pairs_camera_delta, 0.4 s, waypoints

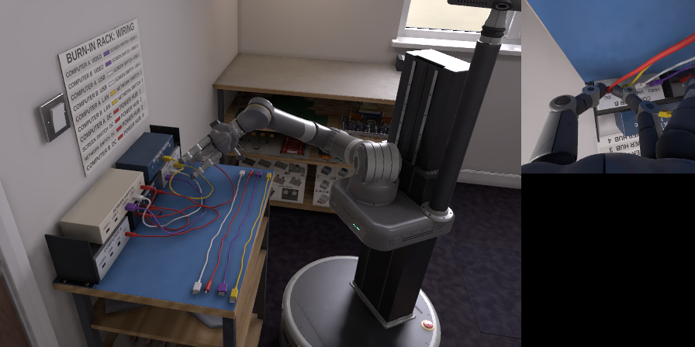R -230 -52 1442, -81 53 26, -9 34 -94, 4, tips 0 -14 175, 30 126 156, 0 13 177, -30 128 153. Base. Camera 756, 3 -85 -52

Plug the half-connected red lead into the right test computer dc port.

position x=-2 y=+2 z=+2 rotation rx=+0.0 ry=+0.3 rz=+0.3 grip=-4 thumb thumb_x=+0 thumb_y=+33 thumb_z=-21 index index_x=+0 index_y=+0 index_z=+0 middle middle_x=+0 middle_y=-51 middle_z=-37 ring ring_x=+0 ring_y=-1 ring_z=+1 | base forward=+0 left=+0 turn_left=+0.0
